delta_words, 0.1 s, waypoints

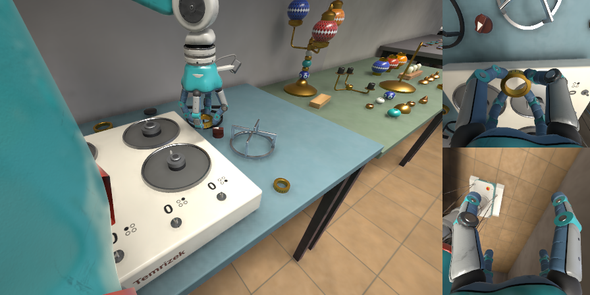R 407 -4 -234, 0 100 1, 15 1 -99, 126, tips 0 -73 123, 72 0 123, 0 72 123, -72 0 123. L -41 224 399, 0 100 0, 98 0 -21, 39, tips 0 25 122, 26 0 122, 0 -27 122, -26 0 122. Base. Head 52 38. Camera 343, 0 61 79, 100 0 0

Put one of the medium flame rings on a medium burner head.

R left 1 near 1 tipaway 0 L left 70 away 10 tipaway 0 close 15t500468480i458500469m500543470r542500469 B501500500 E495498
